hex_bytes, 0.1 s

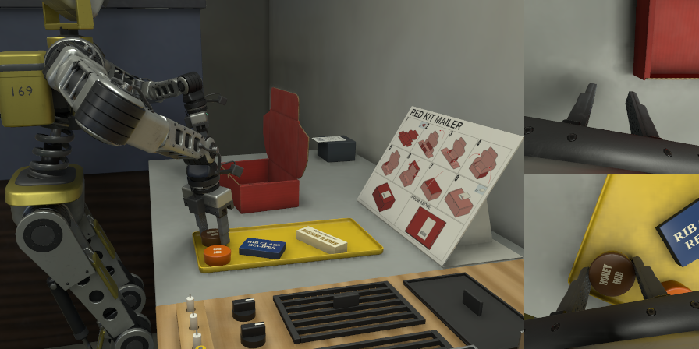R -111 443 1019, 11 98 13, 77 0 -64, 56. L -172 351 1489, 23 97 3, 10 0 -99, 42. Base. Camera 465, 0 28 96, 100 1 0

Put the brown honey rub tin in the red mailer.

80B8017C280080080085C8008008008008008009E6800800800
